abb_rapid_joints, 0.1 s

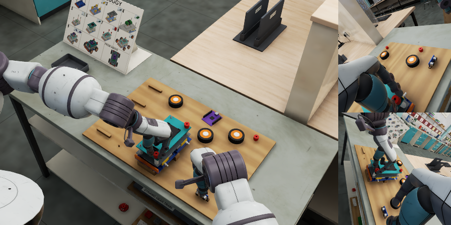R joints 149 72 -83 122 103 -72 9, 632 -249 990, 0 0 -100, 72 69 0, 13, tips 21 34 153, 23 81 155, 8 54 93. L joints 146 37 -93 117 75 -69 57, 703 -31 890, -3 1 -100, -88 48 3, 0, tips 10 -43 154, 35 -65 156, 9 -56 87. Torso joints 197. Base. Camera 111 -545 1905, 54 42 -72, 61 -79 0
T_ROB_R: MoveAbsJ [149.4,72.3,-82.5,122.0,103.4,-71.8,9.3], vmax, fine, tool0;
T_ROB_R: g_MoveTo 13.0;
T_ROB_R: Set_thumb [21.4,34.3,152.9];
T_ROB_R: Set_index [23.2,81.4,155.2];
T_ROB_R: Set_middle [8.1,53.9,92.5];
T_ROB_L: MoveAbsJ [146.0,36.9,-93.1,117.4,75.4,-68.6,57.0], vmax, fine, tool0;
T_ROB_L: g_MoveTo 0.0;
T_ROB_L: Set_thumb [9.6,-42.9,154.1];
T_ROB_L: Set_index [35.5,-65.3,155.6];
T_ROB_L: Set_middle [8.8,-55.6,86.9];
Set_torso [196.7];
Set_base [0.0,0.0,0.0];

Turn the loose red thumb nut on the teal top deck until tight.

T_ROB_R: g_MoveTo 12.9;
T_ROB_R: Set_thumb [21.5,34.3,152.9];
T_ROB_R: Set_index [23.1,81.2,155.2];
T_ROB_R: Set_middle [8.1,54.0,92.7];
T_ROB_L: MoveAbsJ [146.0,36.9,-93.1,117.4,75.3,-68.5,56.9], vmax, fine, tool0;
T_ROB_L: Set_thumb [5.0,-41.8,154.2];
T_ROB_L: Set_index [39.5,-67.4,155.6];
T_ROB_L: Set_middle [8.8,-55.6,86.7];
Set_base [0.1,-0.1,0.0];
